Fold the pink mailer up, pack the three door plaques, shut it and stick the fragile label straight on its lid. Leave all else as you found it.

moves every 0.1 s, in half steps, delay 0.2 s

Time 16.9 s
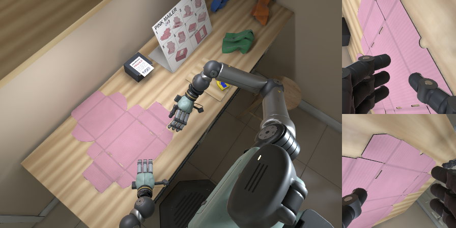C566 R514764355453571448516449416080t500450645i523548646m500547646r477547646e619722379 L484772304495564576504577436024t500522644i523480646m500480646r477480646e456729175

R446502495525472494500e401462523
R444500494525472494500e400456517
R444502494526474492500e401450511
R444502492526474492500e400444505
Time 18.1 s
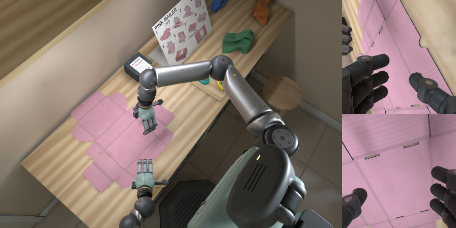C566 R479768354490598481565492424080t500450645i523548646m500547646r477547646e557689382 L484771304495564576504577436025t500522645i523479646m500479646r477479646e456729175

R480500499511490498500
hold
hold
hold
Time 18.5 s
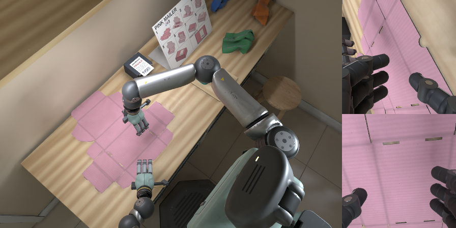C566 R470769353496600495575500434080t500450645i523548646m500547646r477547646e543679373 L484772303495564577504577436025t500522645i523479646m500479646r477479646e456729176

R502498498
hold
R503496496
hold
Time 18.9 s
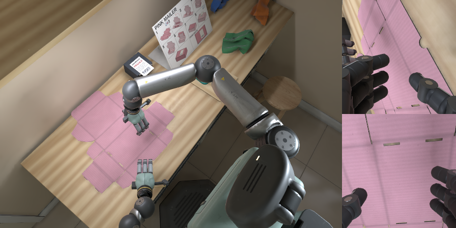C566 R470769354495600495575500434080t500450645i523548646m500547646r477547646e543679373 L484771304495564577504577436025t500522645i523479646m500479646r477479646e456729176

hold
hold
R494540479502498498500e473506479 L528526503500498500500
R483578458505496497500e452526463 L550552505500496500500
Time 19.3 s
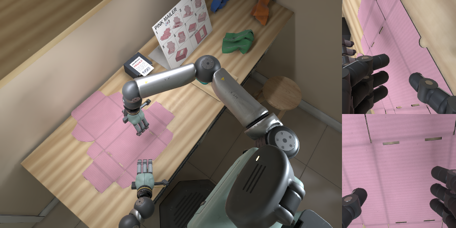C566 R470768353495600495575500434080t500450645i523548646m500547646r477547646e543679373 L484771303495564577504577436025t500522645i523479646m500479646r477479646e456729175

R483580457e455540464 L536556502
R488568463504498499500 L514552502
R495548481 L501544506500500500500
R501532496 L499534506
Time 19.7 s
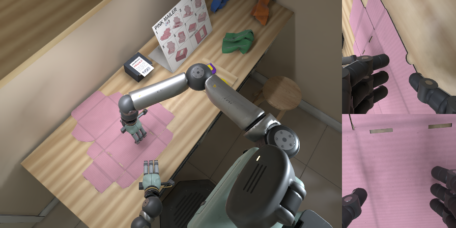C566 R467783346497600497576500435080t500450645i523548646m500547646r477547646e536683367 L491781304494564576505577436025t500522645i523479646m500479646r477479646e463737175

R504526501 L500520502
R502522498 L502504502
R504522499 L495502507t500502501
Rm500501501 L485502514t500503501
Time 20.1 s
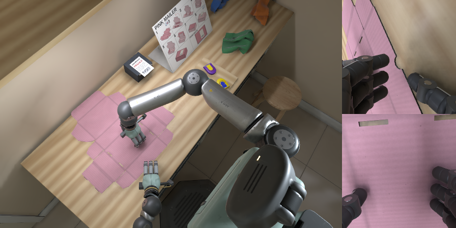C566 R466789345498600498576500435080t500450645i523548646m500547646r477547646e533688364 L490787305494564576505577436023t500520644i523479646m500479646r477479646e466740175

Ri500500502 L479502517
Rm500502501r500501500 L481502517t500504501
Ri500500502 Lt500505502
R504520499i500500502 L493500507t500506502
